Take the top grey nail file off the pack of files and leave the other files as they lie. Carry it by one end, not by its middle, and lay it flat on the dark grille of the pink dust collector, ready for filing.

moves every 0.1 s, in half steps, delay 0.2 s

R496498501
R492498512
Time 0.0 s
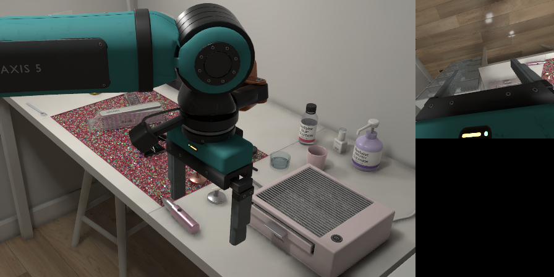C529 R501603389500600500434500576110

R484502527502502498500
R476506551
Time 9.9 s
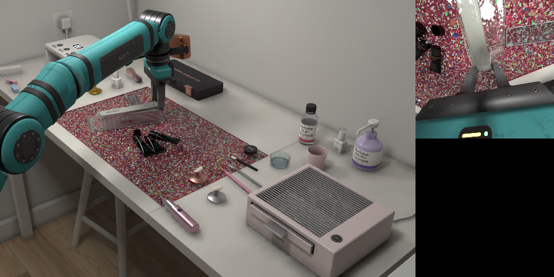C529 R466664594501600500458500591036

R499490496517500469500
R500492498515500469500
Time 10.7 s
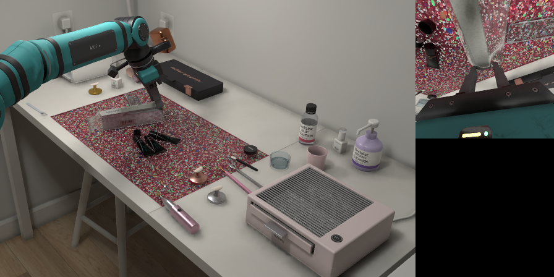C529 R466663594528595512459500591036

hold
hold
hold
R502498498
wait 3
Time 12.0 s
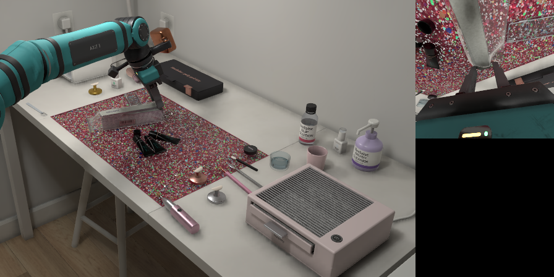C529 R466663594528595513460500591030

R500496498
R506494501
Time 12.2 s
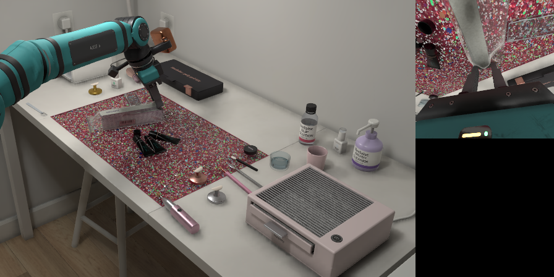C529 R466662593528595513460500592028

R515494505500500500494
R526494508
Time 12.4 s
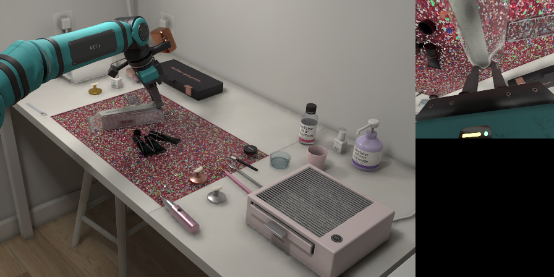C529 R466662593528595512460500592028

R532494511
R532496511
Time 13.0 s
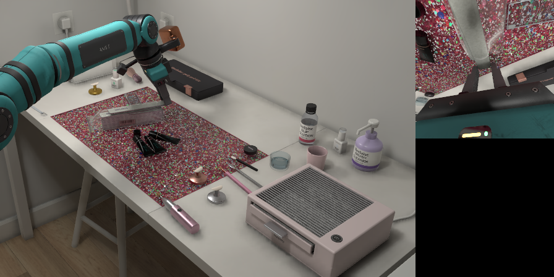C529 R472662596528595512460500592028

hold
hold
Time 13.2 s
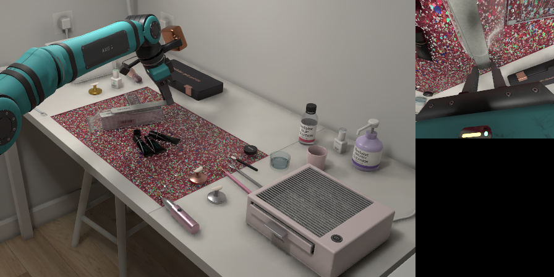C529 R473662597528595512460500592028

R522496508
R546494518500500498500
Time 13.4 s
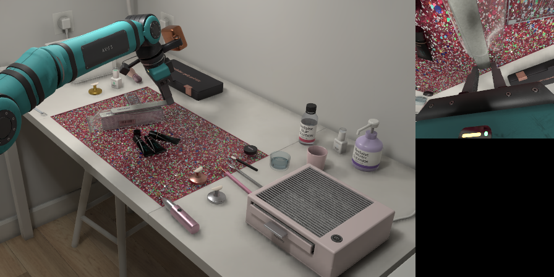C529 R473662597528595512460500592028

R574490530501500496500
R587482535504500489500
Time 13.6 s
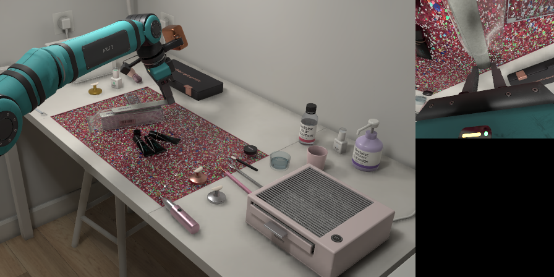C529 R475661597529595512460500592028

R583462532509500480500
R574448528513500471500
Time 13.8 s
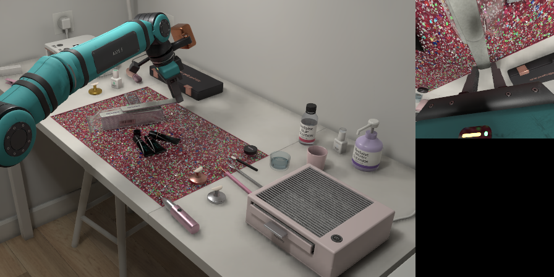C529 R482661601530595513460500592028

R561438522516500465500
R556434521516500463500
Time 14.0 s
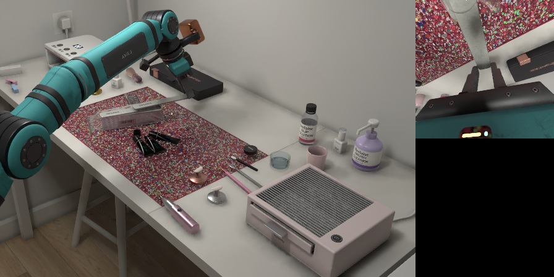C529 R490658604535592515460500592028

R554440521516500463500
R552440519516500465500
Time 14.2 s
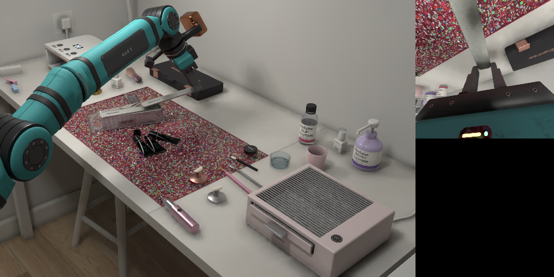C529 R495653606545587519460500592028

R549432512515500467500
R542418499513500471500
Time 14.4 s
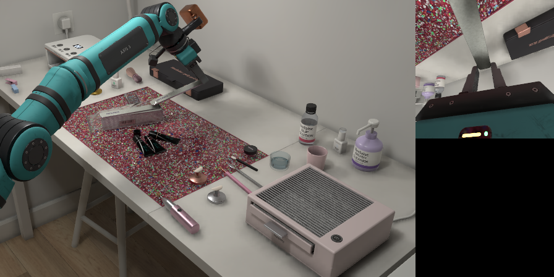C529 R500648608554581523460500592028

R543416470
R547422441503504493500
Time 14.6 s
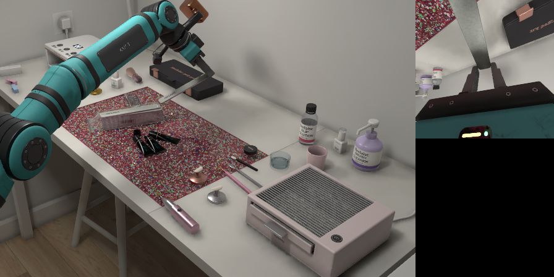C529 R504642610561575526461500592028

R553438411499506504500
R559460398496508511500
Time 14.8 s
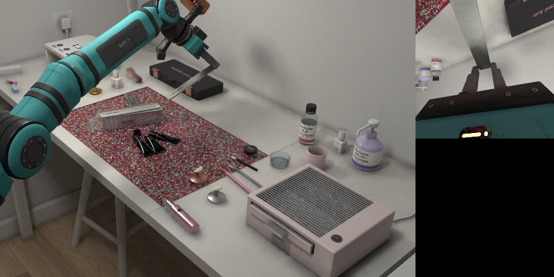C529 R508635607565571528461500592028

R565476385495510515500
R566484381495512517500
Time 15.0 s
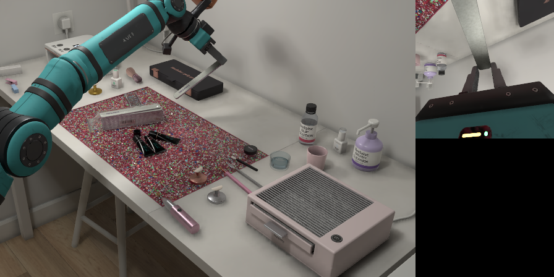C529 R513630600565572526463500593028

R566494377493514517500
R565498375495514517500
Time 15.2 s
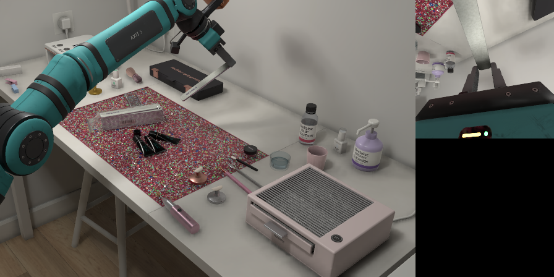C529 R519628590562575523465500594028

R563504375495514517500
R565506375495514517494
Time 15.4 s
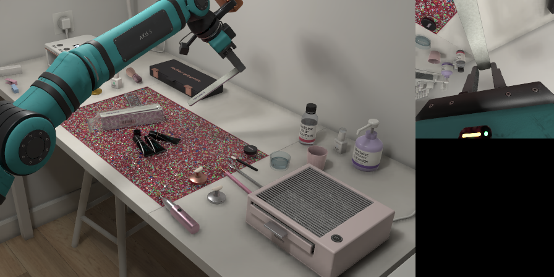C529 R525628579559579519469500595028

R560508382495514517500
R541508420496510511494
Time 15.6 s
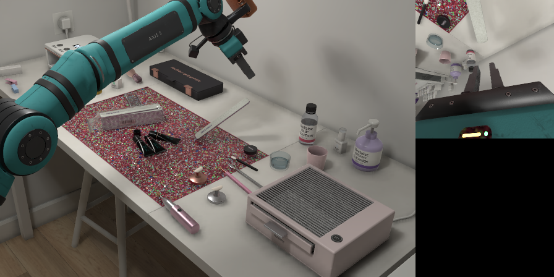C529 R531629568555582516473500596020

hold
R500498490500502500496
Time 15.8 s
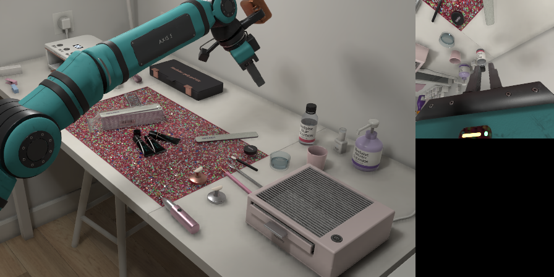C529 R537630558551585512477500597012

R497496496500500500500
R499496496500500500497
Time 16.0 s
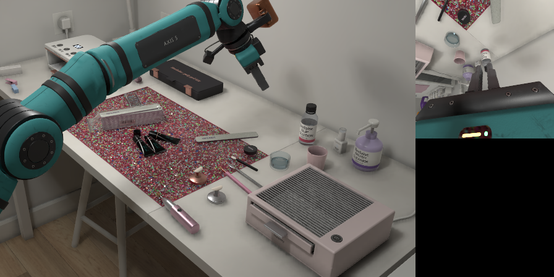C529 R538630556551586511479500598005

hold
hold
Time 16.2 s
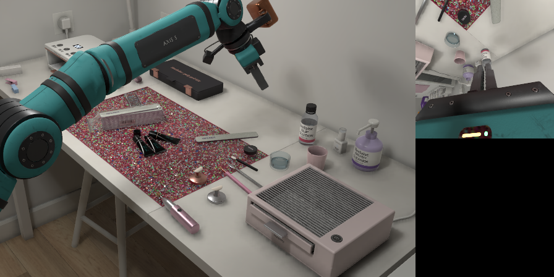C529 R538630556551586511479500598000

hold
R480500501499500506521
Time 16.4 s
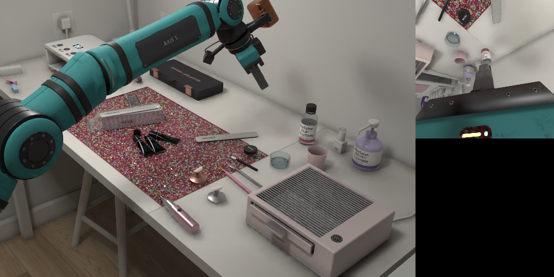C529 R538630556550586511479500598000

R458506505498500514540
R429520510496500523540
R413534513493500532525
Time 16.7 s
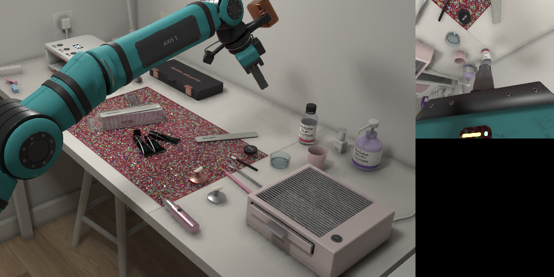C529 R537630556550586511479500598006

R399554516492500538500
R396572518491500542500
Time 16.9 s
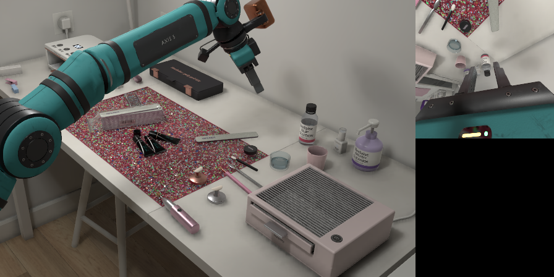C529 R532632557545589510479500598046

R394586519490500544500
R399592516490498546500
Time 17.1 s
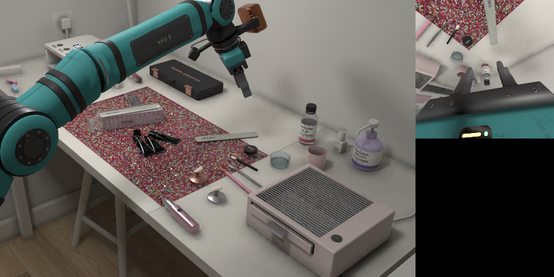C529 R523636558535593508479500598052

R411602514491500542500
R425606511494500534500
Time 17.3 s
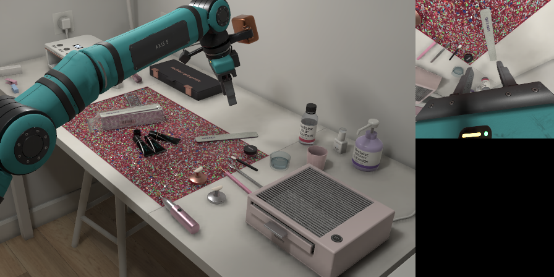C529 R514643560523597505479500598052

R444598508496500521500
R464584504
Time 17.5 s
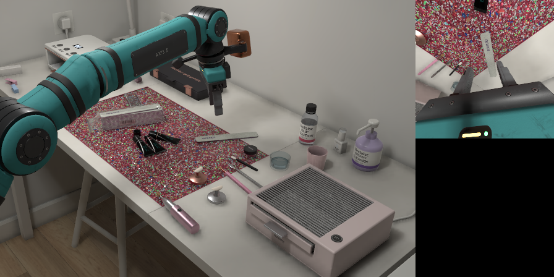C529 R506652562510600502478500598052

R484562499501500504500
R494542499
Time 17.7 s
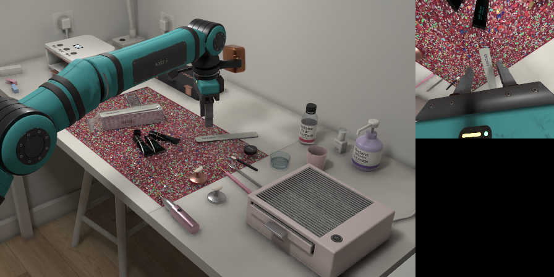C529 R500662563502600500478500598052

R500522498
hold
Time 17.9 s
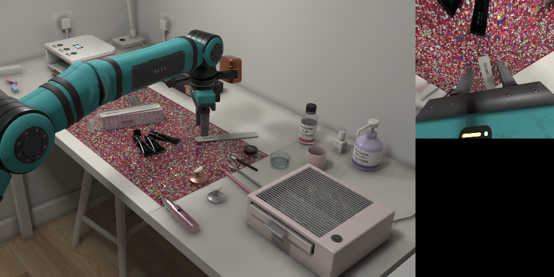C529 R498668563500600500478500598052

hold
hold
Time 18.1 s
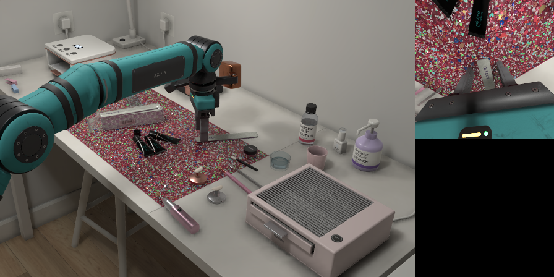C529 R498671563500600500478500598052

hold
R497500496
R497506496
R497510496
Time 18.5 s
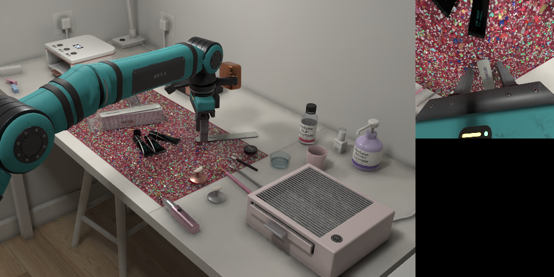C529 R498672563500600500478500598052

R500512498
R500510498
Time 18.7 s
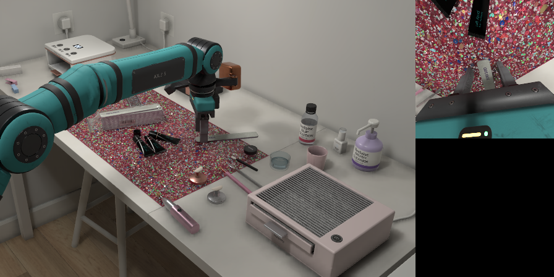C529 R498672563500600500478500598052

R500510498
R500510498
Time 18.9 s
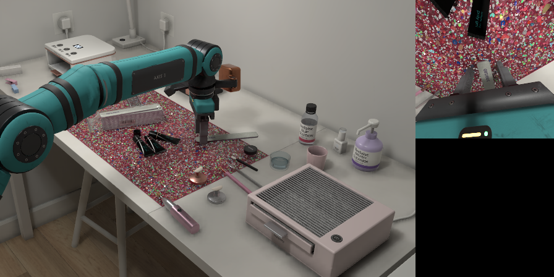C529 R498674563500600500478500598052

R500510498
R500496498
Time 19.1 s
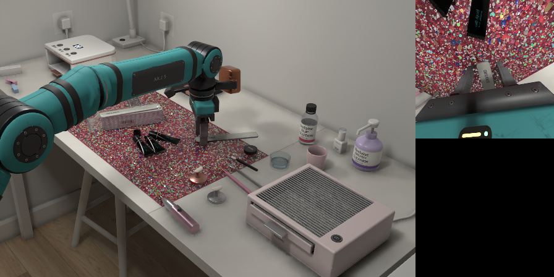C529 R498675563500600500478500598052

hold
hold
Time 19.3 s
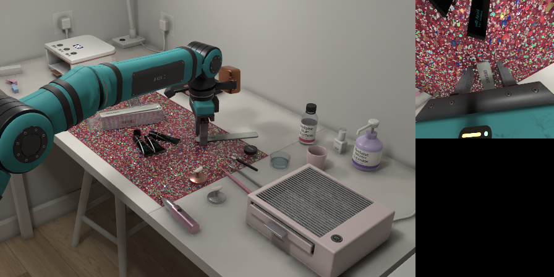C529 R498675563500600500478500598052

hold
hold
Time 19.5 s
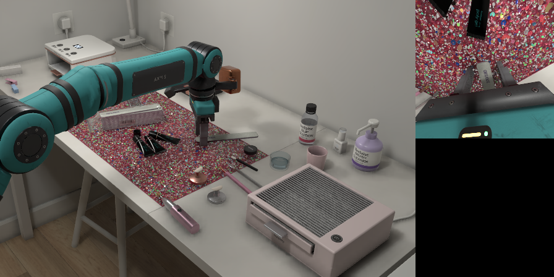C529 R498675563500600500478500598052

hold
R500496498500500500494
R500494498
R500494498500500500494
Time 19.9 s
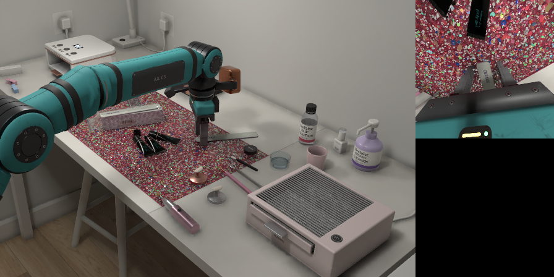C529 R498675563500600500478500598052

hold
R500496498500500500494
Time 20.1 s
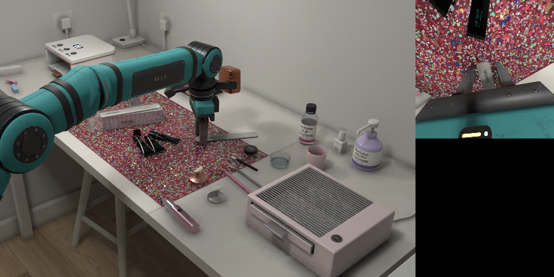C529 R498674563500600500478500598046

hold
R500498498500500500494
